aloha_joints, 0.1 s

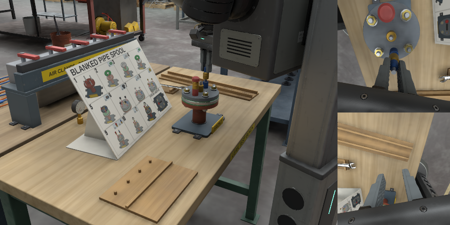R joints 132 47 -124 126 -73 21 33, 426 -329 318, 0 0 -100, -75 -66 0, 32. L joints 106 -9 -105 121 -68 5 127, 329 -21 201, 0 0 -100, 100 -2 0, 15. Torso joints 814. Base. Camera -416 785 541, 69 -59 -42, -65 -76 0
[1.845, -0.148, -1.825, 2.115, -1.181, 0.086, 2.221, 0.13, 2.303, 0.826, -2.158, 2.206, -1.274, 0.372, 0.573, 0.29, 0.814, 0.000, 0.000, 0.000]

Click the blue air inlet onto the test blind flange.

[1.816, -0.157, -1.849, 2.104, -1.178, 0.055, 2.213, 0.00, 2.303, 0.826, -2.158, 2.206, -1.274, 0.371, 0.572, 0.29, 0.814, 0.000, 0.000, 0.000]
